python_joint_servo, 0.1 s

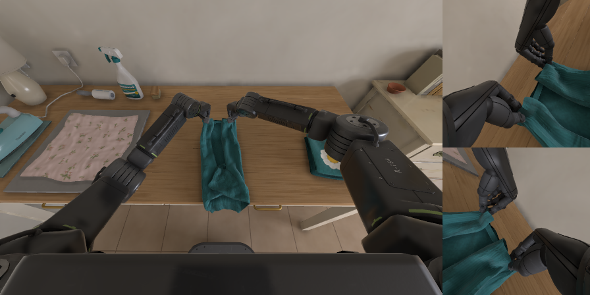R joints 73 23 -92 72 48 -41 40, 661 -50 880, 13 0 -99, 89 43 12, 0, tips 11 32 105, 18 42 106, 2 40 106, -11 38 102, -24 40 91. L joints 45 14 -40 73 28 -60 8, 660 69 881, 13 0 -99, -89 43 -12, 0, tips 12 -31 105, 19 -43 106, 4 -45 108, -10 -38 102, -24 -40 92. Torso joints 743. Base. Head 0 54. Camera 128 0 1402, 58 0 -82, 0 -100 0
right.servo_j([1.280, 0.398, -1.607, 1.249, 0.829, -0.717, 0.703])
right.gripper.move(0.000)
right.move_thumb(0.011, 0.032, 0.105)
right.move_index(0.018, 0.042, 0.106)
right.move_middle(0.002, 0.040, 0.106)
right.move_ring(-0.011, 0.038, 0.102)
right.move_little(-0.024, 0.040, 0.091)
left.servo_j([0.791, 0.243, -0.703, 1.281, 0.491, -1.038, 0.134])
left.gripper.move(0.000)
left.move_thumb(0.012, -0.031, 0.105)
left.move_index(0.019, -0.043, 0.106)
left.move_middle(0.004, -0.045, 0.108)
left.move_ring(-0.010, -0.038, 0.102)
left.move_little(-0.024, -0.040, 0.092)
torso.move(0.743)
base.move(0.000, 0.000, 0.000)
head.move(-0.001, 0.950)

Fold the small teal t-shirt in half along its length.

right.servo_j([1.303, 0.454, -1.613, 1.375, 0.750, -0.748, 0.787])
right.move_thumb(0.018, 0.069, 0.083)
right.move_index(0.015, 0.019, 0.094)
right.move_middle(0.005, 0.029, 0.099)
right.move_little(-0.023, 0.040, 0.091)
left.servo_j([0.762, 0.278, -0.696, 1.406, 0.456, -1.075, 0.175])
left.move_thumb(0.018, -0.070, 0.082)
left.move_index(0.015, -0.020, 0.094)
left.move_middle(0.004, -0.029, 0.099)
left.move_little(-0.023, -0.041, 0.092)
